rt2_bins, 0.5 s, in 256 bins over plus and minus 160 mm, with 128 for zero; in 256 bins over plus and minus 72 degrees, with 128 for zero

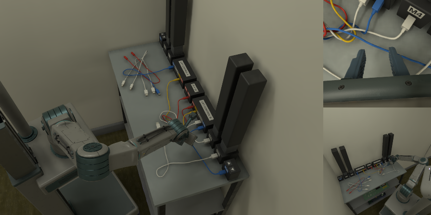R 504 -298 78, 47 16 -87, 31 -95 0, 40. Base. Camera -1 -788 1168, 37 50 -78, 81 -59 0

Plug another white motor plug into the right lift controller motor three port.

0 97 231 115 126 134 195 163 128 128 128
